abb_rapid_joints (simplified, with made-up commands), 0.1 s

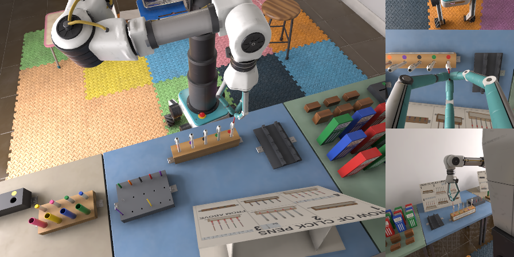R joints 63 44 -74 122 73 -96 23, 477 -124 956, -2 4 -100, 62 79 2, 0, tips 0 -6 199, 5 3 200, -6 4 199. Torso joints 447. Camera 827 -406 1556, -50 20 -84, 43 90 -4
MoveAbsJ [62.7,43.7,-73.9,122.1,73.0,-95.7,22.8], v10, fine, tool0;
g_MoveTo 0.1;
Set_thumb [0.0,-6.3,199.4];
Set_index [4.9,2.7,199.8];
Set_middle [-6.5,3.6,199.3];
Set_torso [446.5];

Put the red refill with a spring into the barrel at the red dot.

MoveAbsJ [60.1,43.4,-75.6,120.5,69.3,-93.1,21.8], v150, fine, tool0;
g_MoveTo 0.4;
Set_thumb [0.0,-4.6,198.8];
Set_index [2.6,1.0,199.1];
Set_middle [-3.7,2.0,198.2];
